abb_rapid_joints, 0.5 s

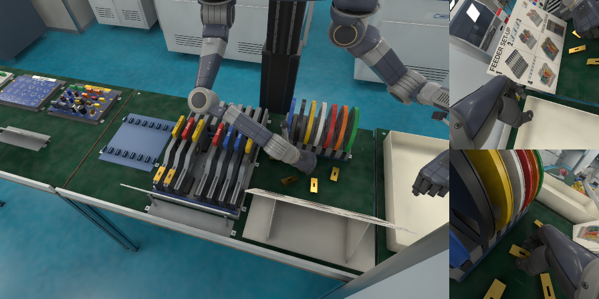R joints -6 49 -81 61 86 -56 -42, 313 177 817, -26 -5 -96, -18 98 0, 10, tips 15 29 124, 16 64 125, 6 43 74, -10 40 66, -21 39 59. L joints 82 56 -50 77 76 -91 -69, 439 503 1003, 12 12 -99, -71 70 0, 17, tips 15 -24 124, 15 -69 125, 6 -43 74, -10 -40 66, -22 -39 60. Torso joints 640. Base. Camera 935 117 1716, -55 -23 -80, -30 95 -7
T_ROB_R: MoveAbsJ [-6.3,49.3,-80.8,61.4,86.4,-56.5,-41.6], vmax, fine, tool0;
T_ROB_R: g_MoveTo 9.7;
T_ROB_R: Set_thumb [15.2,29.0,124.1];
T_ROB_R: Set_index [15.8,64.0,125.3];
T_ROB_R: Set_middle [5.7,43.3,73.6];
T_ROB_R: Set_ring [-10.0,40.0,65.5];
T_ROB_R: Set_little [-21.1,38.9,59.3];
T_ROB_L: MoveAbsJ [82.5,55.6,-50.1,77.1,75.7,-91.3,-69.1], vmax, fine, tool0;
T_ROB_L: g_MoveTo 17.5;
T_ROB_L: Set_thumb [15.0,-23.8,124.4];
T_ROB_L: Set_index [15.3,-69.2,125.2];
T_ROB_L: Set_middle [6.4,-43.5,73.9];
T_ROB_L: Set_ring [-9.7,-40.2,66.2];
T_ROB_L: Set_little [-21.6,-39.5,59.9];
Set_torso [640.4];
Set_base [0.0,0.0,0.0];

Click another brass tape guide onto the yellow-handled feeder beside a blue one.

T_ROB_R: MoveAbsJ [-1.7,53.2,-81.5,69.7,86.4,-60.7,-35.6], vmax, fine, tool0;
T_ROB_R: g_MoveTo 0.0;
T_ROB_R: Set_thumb [15.4,39.9,121.5];
T_ROB_R: Set_index [16.9,53.5,122.0];
T_ROB_R: Set_middle [6.6,43.4,68.4];
T_ROB_R: Set_ring [-10.0,40.0,59.4];
T_ROB_R: Set_little [-20.3,40.0,55.2];
T_ROB_L: MoveAbsJ [82.5,55.6,-50.1,77.2,75.7,-91.3,-69.0], vmax, fine, tool0;
T_ROB_L: g_MoveTo 17.8;
T_ROB_L: Set_thumb [14.8,-23.6,124.4];
T_ROB_L: Set_index [15.0,-69.5,125.2];
T_ROB_L: Set_middle [6.3,-43.3,73.2];
T_ROB_L: Set_ring [-9.8,-40.2,66.2];
T_ROB_L: Set_little [-21.3,-39.7,59.1];
Set_base [0.0,-0.1,0.0];
